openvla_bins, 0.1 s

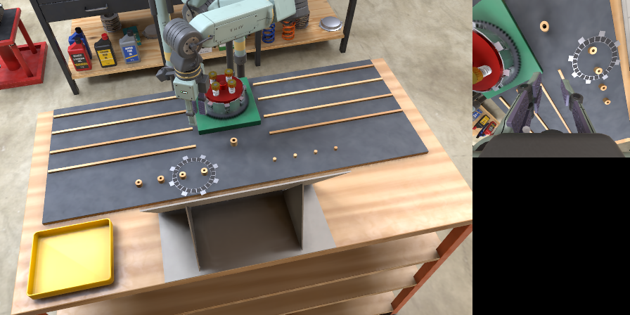R -111 -118 1101, 3 60 80, -26 77 -58, 34. Base. Camera 926, -3 -61 -79

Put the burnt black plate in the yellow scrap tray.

121 143 127 127 107 101 72 128 128 128
